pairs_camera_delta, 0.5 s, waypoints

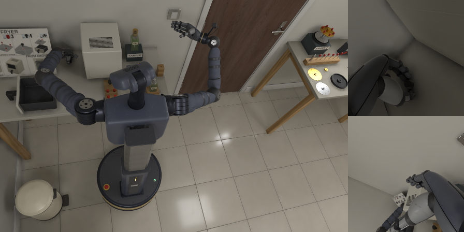R 20 -489 1416, -90 16 -40, -36 -80 48, 96, tips 15 -12 123, 21 106 124, 4 106 125, -13 107 122, -28 104 102. L -731 -389 1762, -18 46 87, -6 88 -48, 27, tips 15 -26 125, 24 -68 125, 6 -68 125, -10 -41 66, -21 -39 60. Base. Camera 2351, 18 -46 -87

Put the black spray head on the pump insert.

R: position x=+0 y=+0 z=+0 thumb thumb_x=+0 thumb_y=+0 thumb_z=+0 ring ring_x=+0 ring_y=+0 ring_z=+0 | L: position x=+0 y=+1 z=+1 grip=-15 thumb thumb_x=+0 thumb_y=-6 thumb_z=+0 index index_x=+0 index_y=+11 index_z=+0 middle middle_x=+0 middle_y=+7 middle_z=+0 ring ring_x=+0 ring_y=+0 ring_z=+0 little little_x=-1 little_y=+0 little_z=+0 | base forward=+0 left=+0 turn_left=+0.0
